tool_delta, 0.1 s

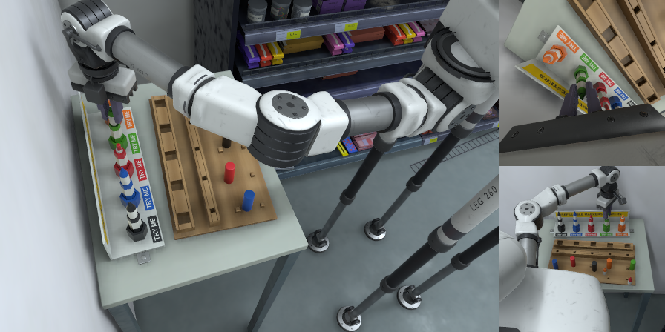R -214 659 560, 0 100 -1, 97 0 -25, 16. Base. Camera 776, 9 82 56, 99 -11 0

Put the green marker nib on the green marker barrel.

R500500501500501555492
